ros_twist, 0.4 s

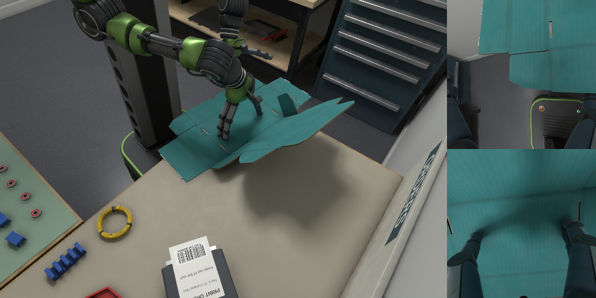R 493 -20 837, 18 -2 -98, -3 -100 2, 126, tips 0 -75 145, 12 74 147, -12 75 146. L 348 153 831, 52 22 -83, -9 -95 -31, 126, tips 0 103 127, 12 -102 129, -12 -102 129. Base. Camera 885 -462 1447, -45 43 -78, 67 74 2

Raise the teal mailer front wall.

right_twist: {linear: {x: 0.000, y: 0.000, z: 0.000}, angular: {x: 0.00, y: 0.00, z: 0.00}}
right_gripper: {position: 0.126}
right_thumb: {thumb_x: 0.000, thumb_y: 0.000, thumb_z: 0.000}
right_index: {index_x: 0.000, index_y: 0.000, index_z: 0.000}
right_middle: {middle_x: 0.000, middle_y: -0.002, middle_z: 0.001}
left_twist: {linear: {x: 0.064, y: -0.002, z: 0.103}, angular: {x: 0.02, y: 0.19, z: 0.01}}
left_gripper: {position: 0.126}
left_thumb: {thumb_x: 0.000, thumb_y: 0.000, thumb_z: 0.000}
left_index: {index_x: 0.000, index_y: 0.000, index_z: 0.000}
left_middle: {middle_x: 0.000, middle_y: 0.000, middle_z: 0.000}
cmd_vel: {linear: {x: 0.000, y: 0.000}, angular: {z: 0.000}}
